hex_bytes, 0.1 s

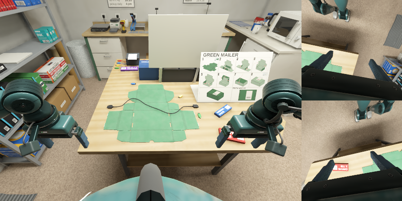R 285 390 209, 0 100 0, -100 0 1, 110. L -276 391 210, 0 100 0, -100 0 0, 110. Base. Head 0 43. Camera 560, 0 68 73, 100 0 0

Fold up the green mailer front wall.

8008008008008008000008008008008008008000007F97CA804800800
